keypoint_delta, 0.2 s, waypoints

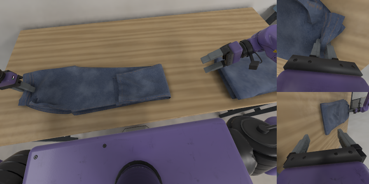R 311 425 326, -80 58 -12, -58 -81 -9, 94. L -567 531 250, 16 99 3, -98 16 -15, 21. Base. Head -9 66. Camera 1347, 0 91 41, 100 0 0

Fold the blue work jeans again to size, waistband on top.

R500500500 L498504500515498503506497501 B500500500
